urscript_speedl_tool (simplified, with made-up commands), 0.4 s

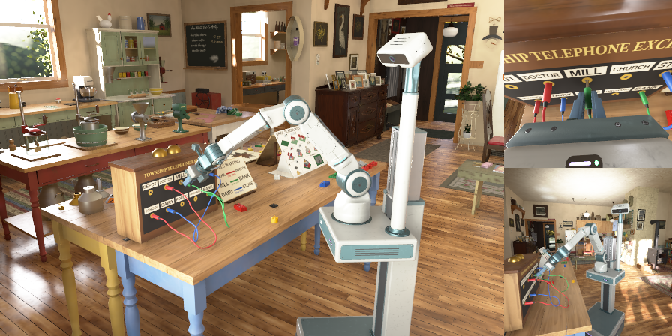R -275 539 1667, -58 67 46, 62 -1 79, 12. Base. Camera 746, 0 27 96, 100 1 0

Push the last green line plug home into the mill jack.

speedl(in_tool([0.032, 0.007, 0.037, 0.00, 0.00, 0.00]), a=5)
rq_move(254)
set_base([0.000, 0.000, 0.003])
